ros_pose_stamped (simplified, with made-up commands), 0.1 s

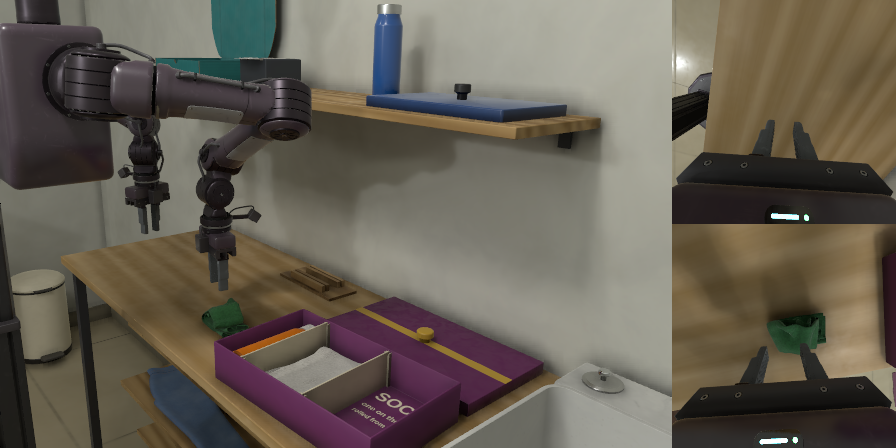R 354 -71 96, 1 0 -100, -17 -99 0, 45. L 370 332 121, 0 0 -100, 97 24 0, 26. Base. Camera -268 -1209 607, 62 73 -28, 77 -64 2
right_pose: {position: {x: 0.3539, y: -0.0711, z: 0.0961}, orientation: {x: -0.996, y: 0.085, z: -0.003, w: 0.001}}
right_gripper: {position: 0.0451}
left_pose: {position: {x: 0.3698, y: 0.3321, z: 0.1208}, orientation: {x: 0.615, y: 0.789, z: 0.001, w: 0.002}}
left_gripper: {position: 0.0262}
base: {forward: 0.0000, left: 0.0000, turn_left: 0.000}

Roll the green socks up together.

right_pose: {position: {x: 0.3541, y: -0.0700, z: 0.0935}, orientation: {x: -0.996, y: 0.085, z: 0.001, w: -0.008}}
right_gripper: {position: 0.0501}
left_pose: {position: {x: 0.3700, y: 0.3328, z: 0.1202}, orientation: {x: 0.615, y: 0.789, z: 0.000, w: 0.002}}
base: {forward: 0.0002, left: 0.0000, turn_left: 0.000}
